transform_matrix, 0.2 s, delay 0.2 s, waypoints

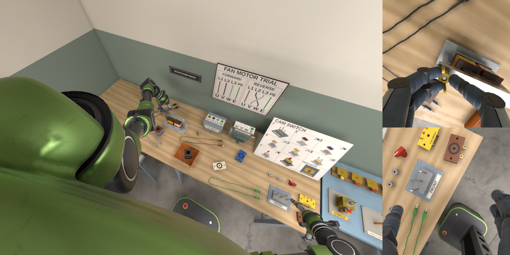R 339 -401 197, 22 -14 -97, -80 -59 -10, 126, tips 0 -75 146, 12 74 147, -12 74 147. L 581 534 150, 0 0 -100, 39 -92 0, 6, tips 0 12 145, 12 -13 146, -12 -10 146. Camera 93 36 983, 46 26 -85, 50 -87 0
right matrix: 0.556 -0.801 0.221 0.339 -0.795 -0.590 -0.139 -0.401 0.242 -0.098 -0.965 0.197; gripper: 0.126; thumb: 0.000 -0.075 0.146; index: 0.012 0.074 0.147; middle: -0.012 0.074 0.147
left matrix: 0.920 0.393 0.000 0.581 0.393 -0.920 0.001 0.534 0.000 -0.001 -1.000 0.150; gripper: 0.006; thumb: 0.000 0.012 0.145; index: 0.012 -0.013 0.146; middle: -0.012 -0.010 0.146

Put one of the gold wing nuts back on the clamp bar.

right matrix: 0.563 -0.796 0.223 0.339 -0.791 -0.597 -0.136 -0.400 0.242 -0.100 -0.965 0.196
left matrix: 0.919 0.393 -0.001 0.580 0.393 -0.919 0.000 0.535 -0.001 -0.001 -1.000 0.149; gripper: 0.018; thumb: 0.000 0.019 0.146; index: 0.012 -0.019 0.146; middle: -0.012 -0.017 0.146
